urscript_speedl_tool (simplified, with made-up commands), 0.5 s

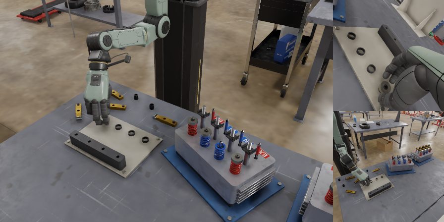R -226 665 840, 0 100 0, -8 0 -100, 35, tips 19 29 149, 31 84 150, 8 83 150, -13 48 80. Base. Camera 703, 0 61 79, 100 1 0

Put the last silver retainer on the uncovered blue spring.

speedl(in_tool([0.000, 0.000, 0.011, 0.00, 0.00, 0.00]), a=5)
rq_move(194)
set_thumb([-0.001, 0.011, 0.000])
set_index([-0.002, -0.011, 0.000])
set_middle([0.000, -0.007, 0.000])
set_ring([0.000, 0.000, 0.000])
set_base([0.000, 0.000, 0.000])
